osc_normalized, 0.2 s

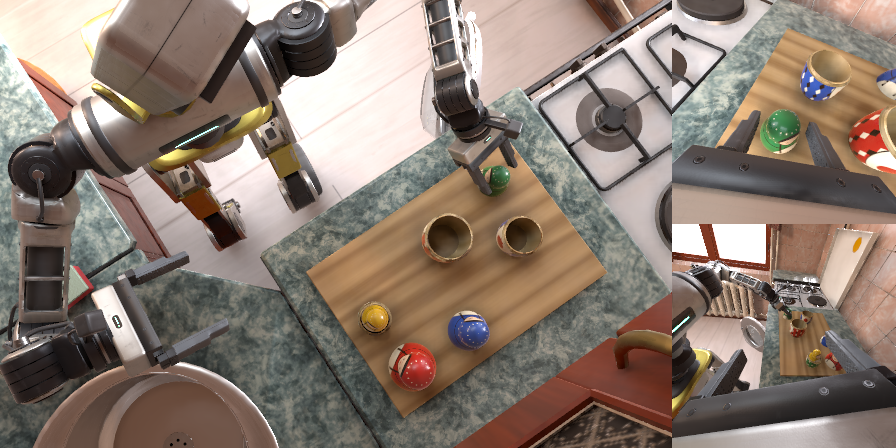R 342 -85 350, -1 93 -37, 93 14 33, 110. L 372 467 61, 71 22 -67, 30 -96 0, 64. Base. Camera 433 79 1065, -12 6 -99, 47 88 0

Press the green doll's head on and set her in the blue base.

[0.000, 0.000, 0.000, 0.000, 0.000, 0.000, -1.00, 0.006, 0.006, -0.016, 0.000, 0.000, 0.000, -0.17, 0.000, 0.000, 0.000]
